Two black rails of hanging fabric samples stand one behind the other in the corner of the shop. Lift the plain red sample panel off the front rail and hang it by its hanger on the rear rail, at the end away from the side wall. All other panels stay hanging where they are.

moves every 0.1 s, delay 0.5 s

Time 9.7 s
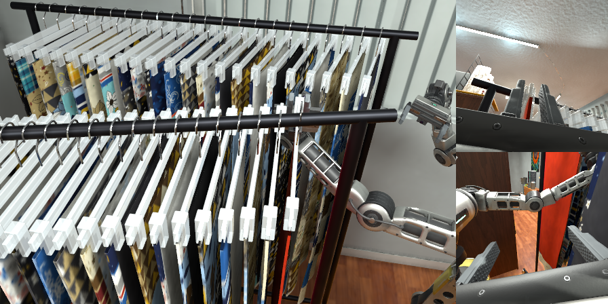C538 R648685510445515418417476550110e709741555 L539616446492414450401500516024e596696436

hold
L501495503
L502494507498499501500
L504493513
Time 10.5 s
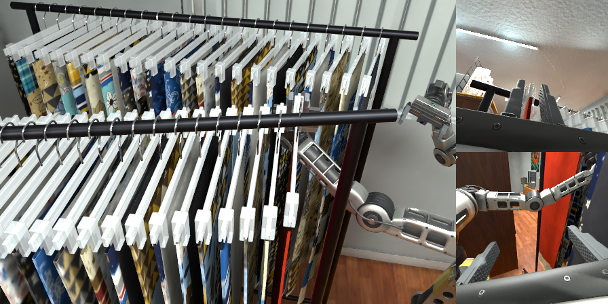C538 R648685510445515418417476550110e709741555 L539616446492414450401500516024e596696436

L512509501495503501500
L517513492497504501500
L524514490498507502500
L533515491499510502500e511551495
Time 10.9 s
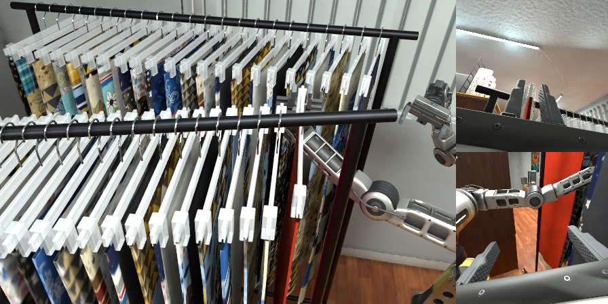C538 R648685510445515418417476550110e709741555 L542614452492415448401501514024e599689440

L540517494499512502500e517550498
L545518498498514502500e521548497
L549518501499516502500e525544498
L551517506499517503500e527538500
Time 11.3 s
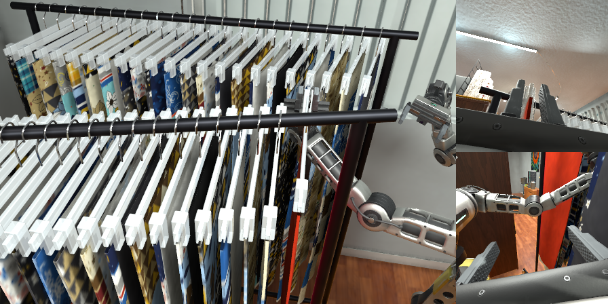C538 R648685510445515418417476550110e709742555 L547618454489413451402502519024e599703439

L551515510499517503500e529532502
L551514513499517502500e530527504
L551513515499516503500
L551512515498516503500e522520496
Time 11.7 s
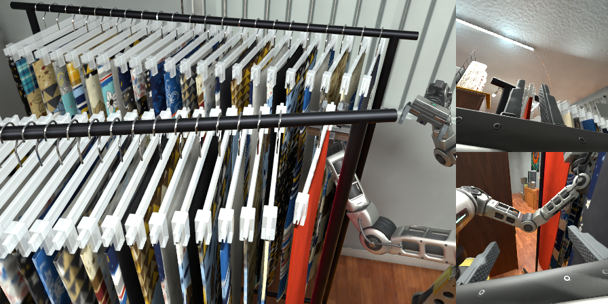C538 R648685510446515418417476550110e709741555 L562626451480414454407503536024e607725439

L552511515497517504500e516517491
L552511514497517504500e517517490
L551510513497518505500e519516491
L548509512498519505500
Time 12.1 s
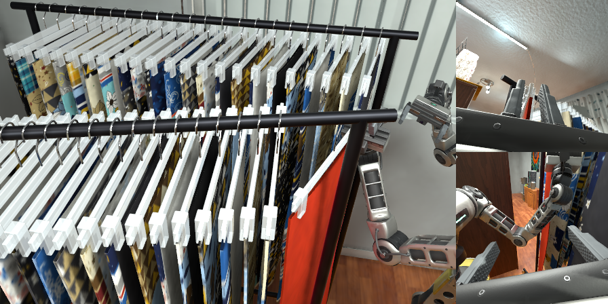C538 R648685510446515418417476550110e709741555 L583634455468415459419502558024e621740441

L545508511498519505500e510510490
L538506510499519504500e499506490
L529505509499518503500e492502491
L519503508498516502500e490500494
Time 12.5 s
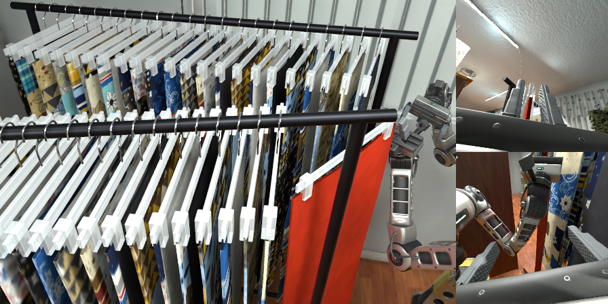C538 R648685510446515418417476550110e709741555 L605640460458415467435502576024e633748441

L510502505498515500500e494501495
L499501502499514500500e497503493
L489501499499515499500
L478501496499516499500
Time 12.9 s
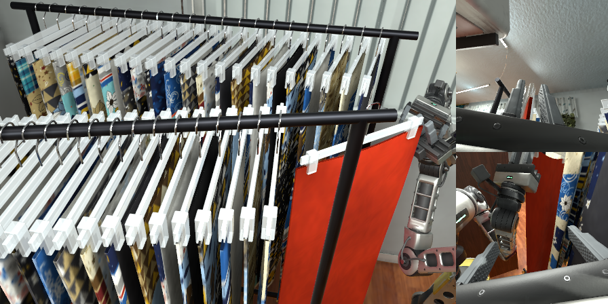C538 R648685510445515418417476550110e709741555 L623644465454414479459500591024e640753439

L471502494499517500500
L464502491499518502500
L460501487499518503500e470502459
L456500483500518503500e468499453
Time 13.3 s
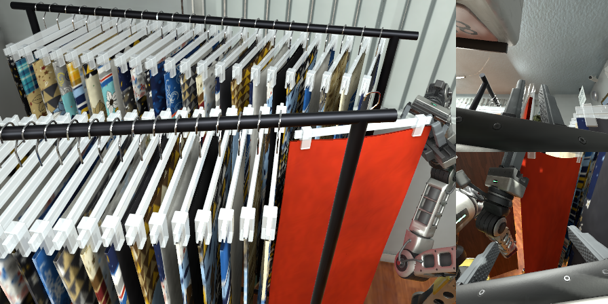C538 R648685510445515418417476550110e709741555 L628645467451413491482500598024e637753436

L455500479500517502500e472497449
L457500475500517501500e477496447
L460500470499517501500e484495445
L465498465500517501500e491494445
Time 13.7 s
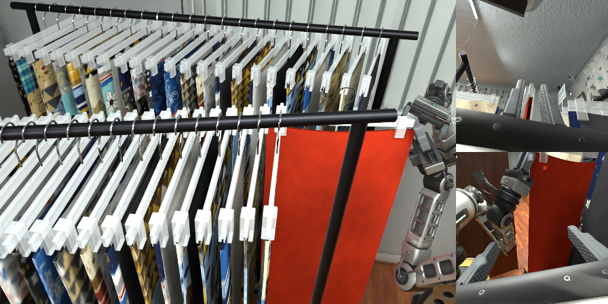C538 R648685510445515418417476550110e709741555 L616647464448415505509501600024e634756427

L472494460501517502500e498493450
L478491457501517502500e506496459
L482491455500516501500e510499467
L488491453501516500500e512500475
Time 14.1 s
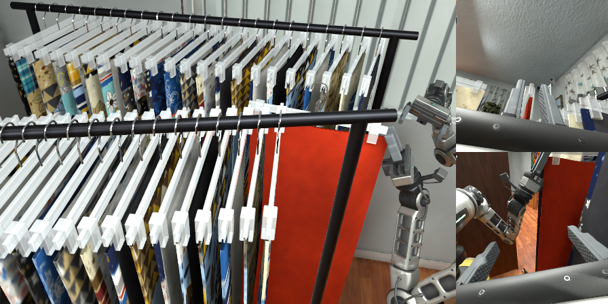C538 R648685510445515418417476551110e709741555 L597648456453414519537500593024e623756406

L496488451504517503500
L500487450506517504500e513516513
L501489451506517503500e509515517
L501491452505518500500e505510512
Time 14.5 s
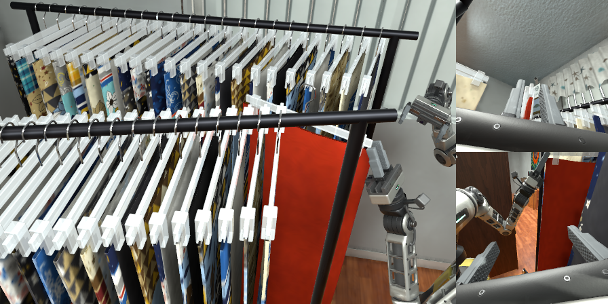C538 R648685510445515418417476550110e709741555 L585647440461414532562501579024e621753383

L505491454506518501500e501506509
L507492459507517503500e496508515
L507492463507517503500e493507514
L506492468507517501500e492503510
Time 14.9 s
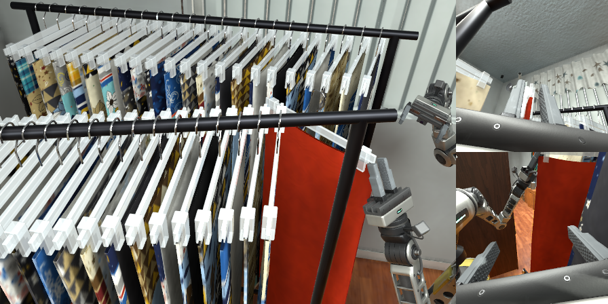C538 R648685510445515418417476550110e709741555 L582643422470416545581502559024e626749368

L506493473507517500500e493502509
L506494481507517501500e492502510
L504494490506516501500e490501510
L502494499505514500500e489501511
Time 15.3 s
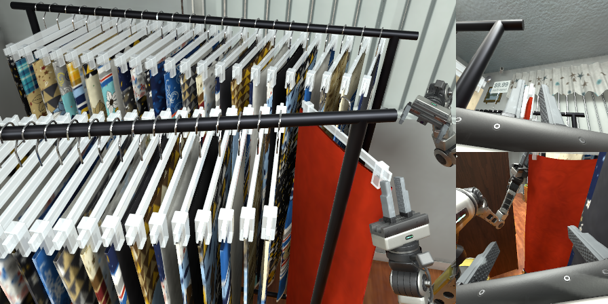C538 R648685510445515418417476550110e709741555 L584641404482417553594501533024e629748364

L502494507506512499500e490502511
L502495517506510499500
L500496525506508499500
L498496526503505500500
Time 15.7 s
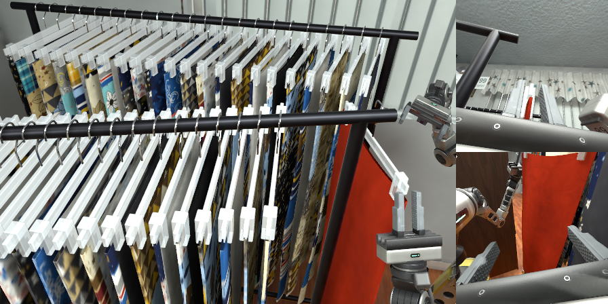C538 R648685510445515418417476550110e709741555 L588639394496417555600500507024e627746363

L498497521501503499500
L498498514
L499499509502501499500
L499498504
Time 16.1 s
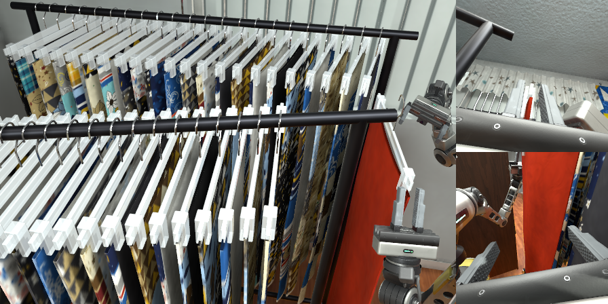C538 R648685510445515418417476550110e709742555 L589637397506414551599500488024e623746366

L500498501505501500500
hold
L500498499504500498500
hold
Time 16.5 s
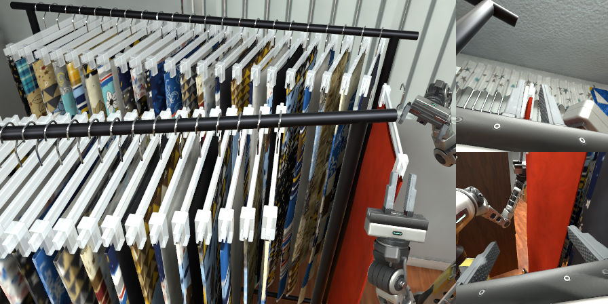C538 R648685510445515418417476550110e709741555 L588636406509414550598500482024e619746370

hold
hold
hold
L500498498504500500500
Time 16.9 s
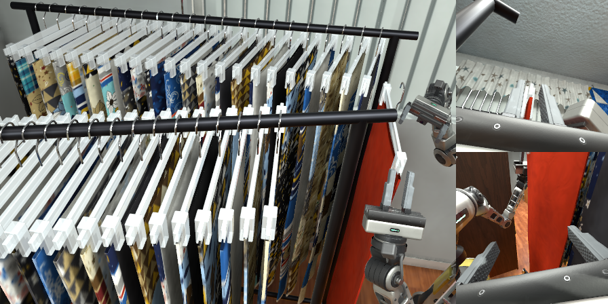C538 R648685510445515418417476550110e709741555 L588637407510413549598501481024e618746372

hold
L500498498
hold
hold
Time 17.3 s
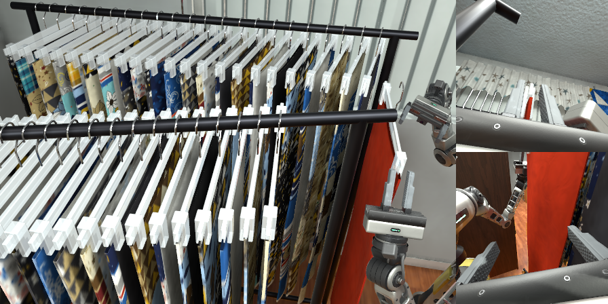C538 R648685510445515418417476550110e709741555 L588636408509413549598499481024e619746371

hold
L500498502
L500497506
L501497512505501499500
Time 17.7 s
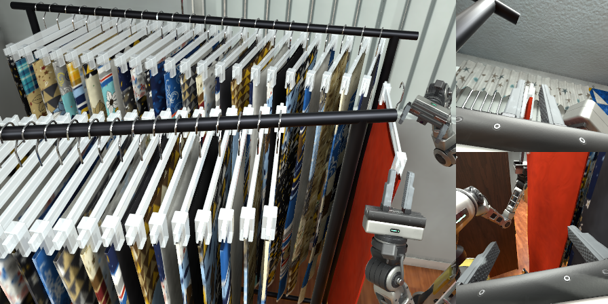C538 R648685510445515418417476550110e709741555 L588636407510413549598500481024e619746372

L502497517
L501498524505501499500
L499498530504501500500
L498497533504500500500
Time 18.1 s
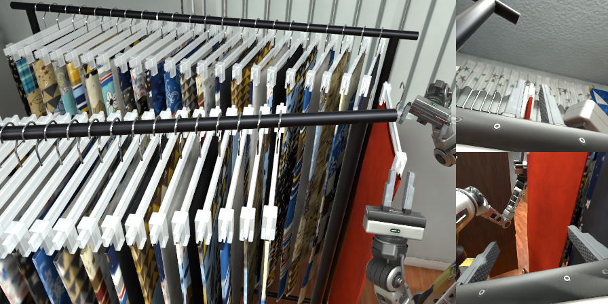C538 R648685510445515418417476550110e709741555 L588636407510413549598500481024e619746372

L497497534504500500500
L498497534505501500500
L499497534505501499500
L498496535504503499500
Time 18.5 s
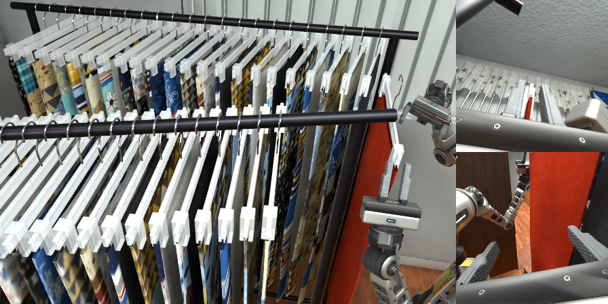C538 R648685510445515418417476550110e709741555 L588636415510412546598500480024e617747378

L496495535503504499500
L497494534502505500500
L497494534501504500500
L498493535501504499500
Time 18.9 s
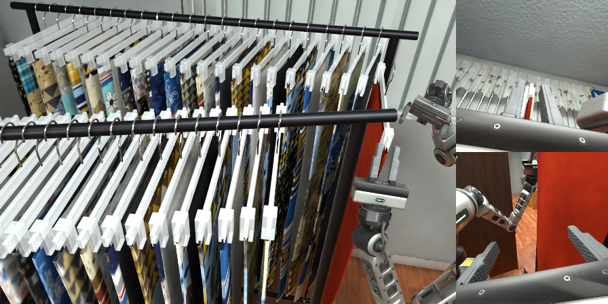C538 R648685510445515418417476550110e709741555 L587636429512411543598502478023e613747389

L500493535501503499500
L503493534501502499500
L505493534501502499500
L507492534501502500500
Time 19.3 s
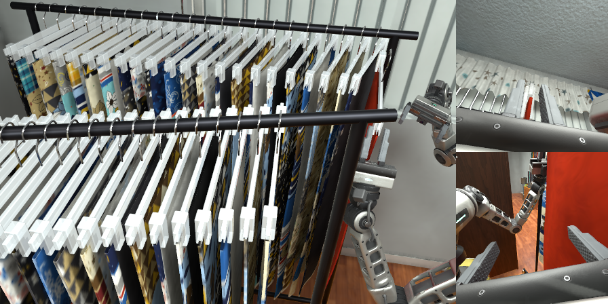C538 R648685510445515418417476550110e709741555 L586634444515410542596503472024e609745400

L509492533501502500500
L510491532500501500500
L511491531500500500500
L511492529500500500500
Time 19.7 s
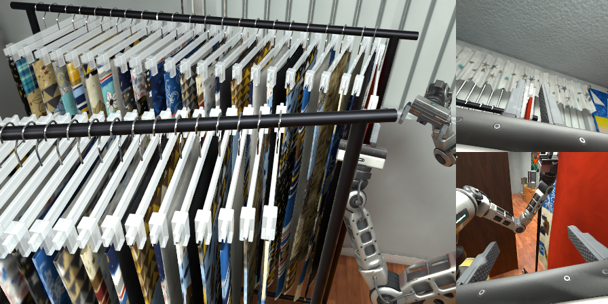C538 R648685510445515418417476550110e709741555 L586632460517412544594501467024e606741409

L511494527500500501500
L510497524500500501500
L509500520
L506506514501500500500
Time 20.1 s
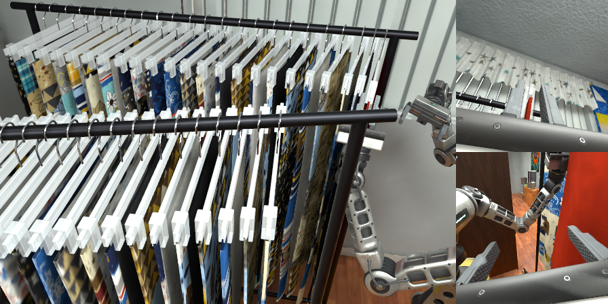C538 R648685510445515418417476550110e709741555 L589630475519414547594501465024e604737417

L504511508502500499500
L502514502
L501515500
L500514499500501500500
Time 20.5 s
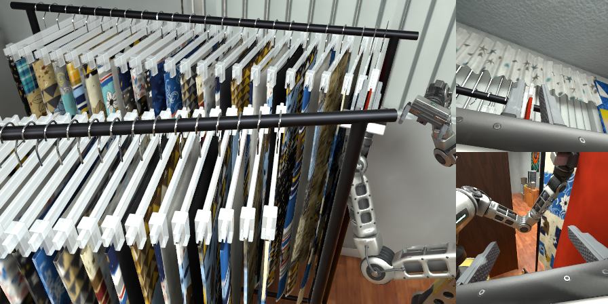C538 R648685510445515418417476550110e709741555 L594628487520416551594501465024e603733423

L499512499
L498508500
hold
hold
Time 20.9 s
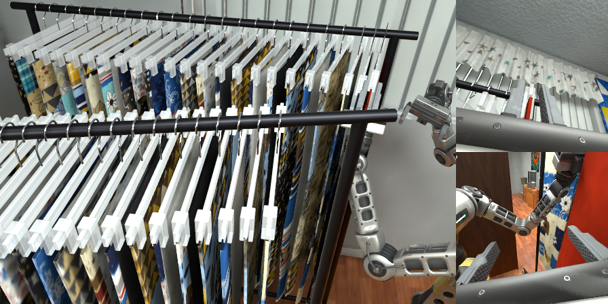C538 R648685510445515418417476550110e709741555 L596632491519415549594502465024e608737427

hold
hold
L499503501
L499499501
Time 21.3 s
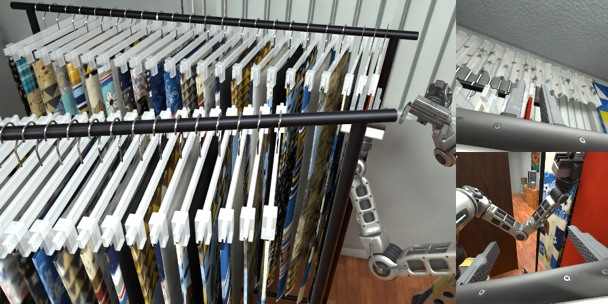C538 R648685510445515418417476550110e709741555 L596635490518413545594501465024e612740430

L499494501
L500490502496499502500
L501488504
L501487505499499501500
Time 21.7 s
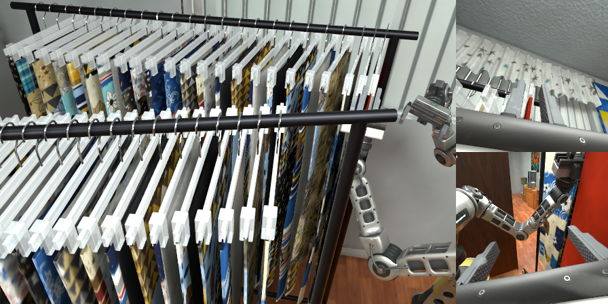C538 R648685510445515418417476550110e709742555 L596635490518413545593501464024e612740429

L502492504
L503500503
L502507502
L500510499
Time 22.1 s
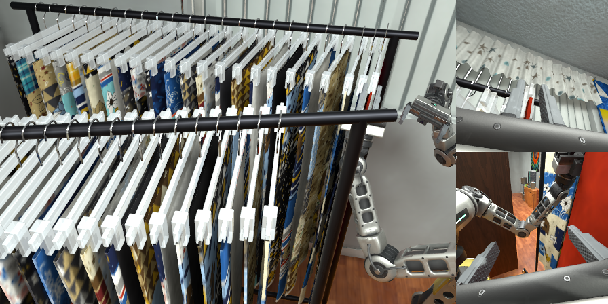C538 R648685510445515418417476550110e709742555 L596633490519415549593501464024e607737426

L500509496
L499506496
L500501497
hold
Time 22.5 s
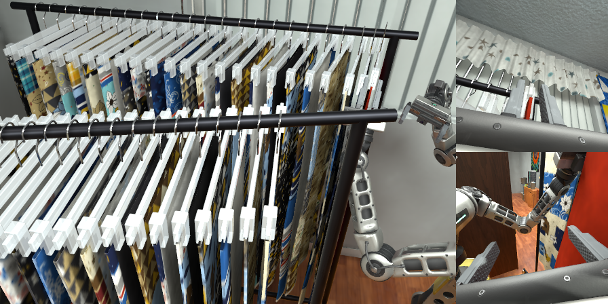C538 R648685510445515418417476550110e709741555 L596631493520418553594501465024e605734425

hold
hold
hold
hold
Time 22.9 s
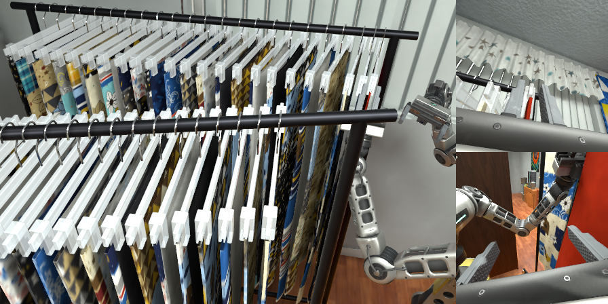C538 R648685510445515418417476550110e709741555 L596635492520417553594501465024e607737425

hold
hold
hold
hold
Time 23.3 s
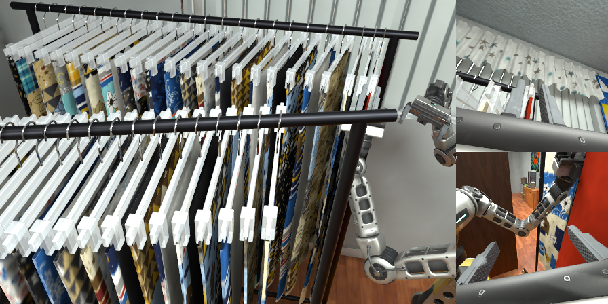C538 R648685510445515418417476550110e709741555 L596635492520417552594501465024e607737425

hold
hold
hold
L500499498503500499520
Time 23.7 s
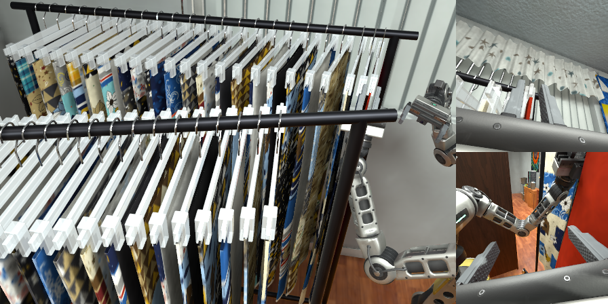C538 R648685510445515418417476550110e709741555 L596635492520417552594501465024e607738425

L500500498500500500500
hold
hold
hold
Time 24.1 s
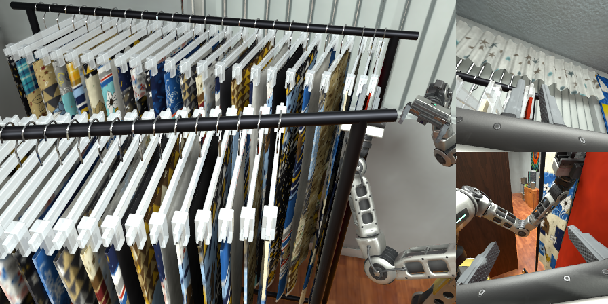C538 R648685510445515418417476550110e709741555 L596635492520417552594501465024e608738425

L499499499
L498498496
L496496492
L495494487500500500511
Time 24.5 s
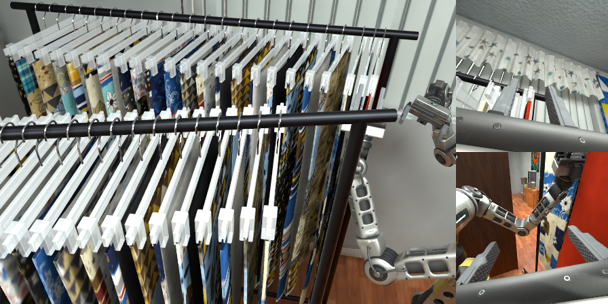C538 R648685510445515418417476550110e709741555 L596635492520417553594501465044e607737424

L495494481
L495497476500500500521
L497500473e495502475
L500502471500500500508e497504474
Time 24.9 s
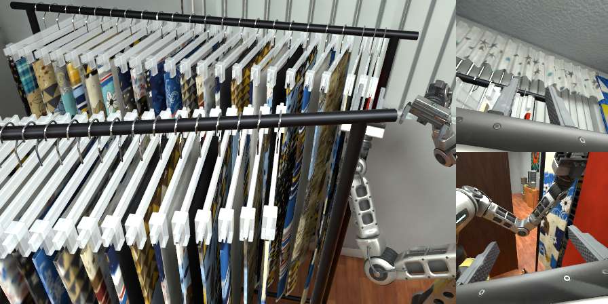C538 R648685510445515418417476550110e709741555 L596635491520417552594501465044e607737424

L503504473
L504505478
L504504485
L503503490
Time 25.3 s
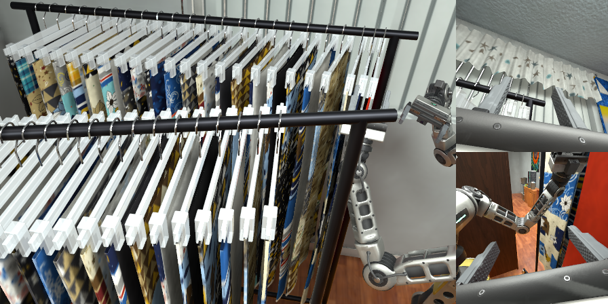C538 R648685510445515418417476550110e709741555 L594633484520417552594501465067e604737418

L502502494
L501501498500501500503
hold
hold
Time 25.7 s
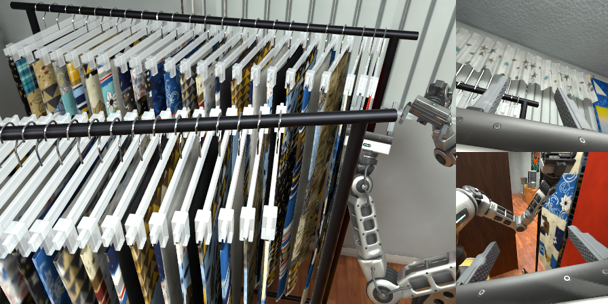C538 R648685510445515418417476550110e709741555 L594634472520417553594501465075e604739408

hold
hold
hold
hold
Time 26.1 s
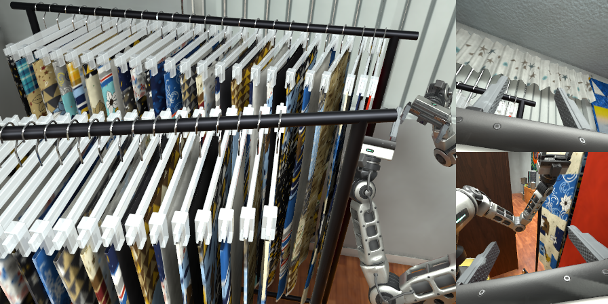C538 R648685510445515418417476550110e709741555 L595635469520417552594500465078e605740406

L500500501
hold
hold
hold
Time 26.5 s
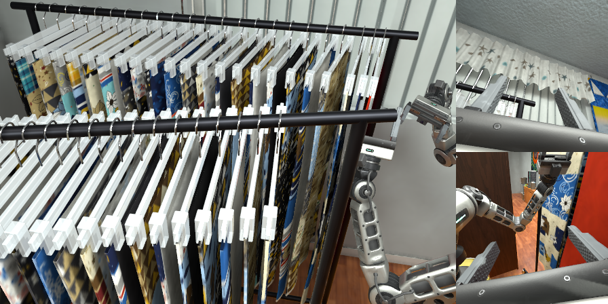C538 R648685510445515418417476550110e709741555 L595635470520417552593500464078e605740406

hold
hold
hold
hold
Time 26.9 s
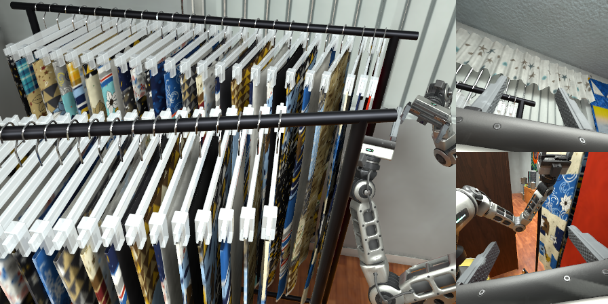C538 R648685510445515418417476550110e709741555 L595635470520417552593501464078e605740406

hold
hold
hold
hold
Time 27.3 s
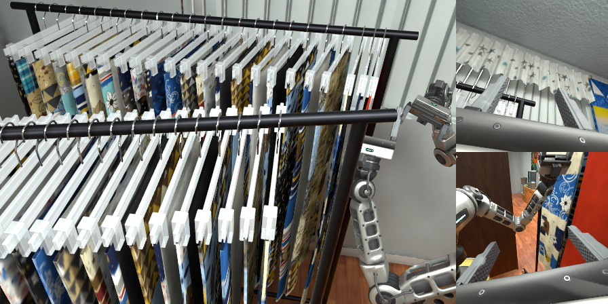C538 R648685510445515418417476550110e709741555 L595635470520417552593501464078e605740406

hold
hold
